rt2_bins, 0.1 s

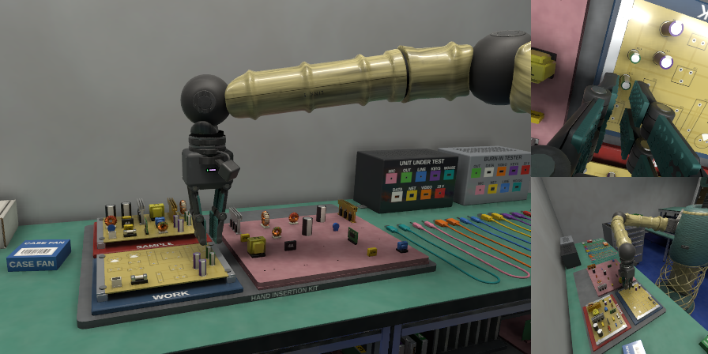R 806 -89 83, 0 0 -100, 25 97 0, 15. Camera 144 251 359, 80 -56 -23, -57 -82 3

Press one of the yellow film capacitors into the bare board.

0 123 117 129 128 128 128 222
